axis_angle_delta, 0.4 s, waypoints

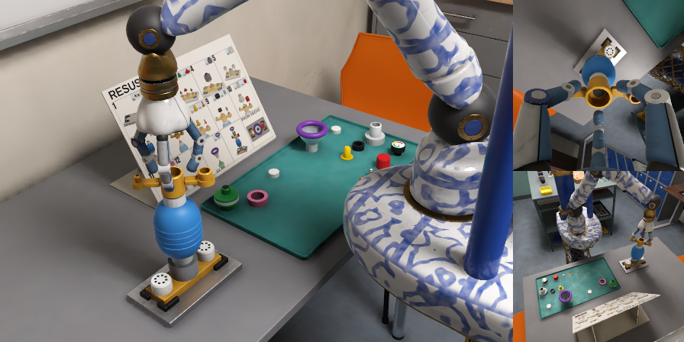R 429 328 267, 0 0 -100, -98 -19 0, 59, tips 0 -38 147, 33 19 147, -32 19 147. Base. Camera -248 896 833, 54 -64 -55, -78 -63 -3

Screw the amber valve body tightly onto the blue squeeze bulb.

position: 0.0 0.1 -0.2; rotation: 0.03 -0.15 -0.99 0.1; gripper: 4.0; thumb: 0.0 1.1 0.0; index: -1.0 -0.6 0.0; middle: 1.0 -0.5 0.0
base: 0.0 0.0 0.0
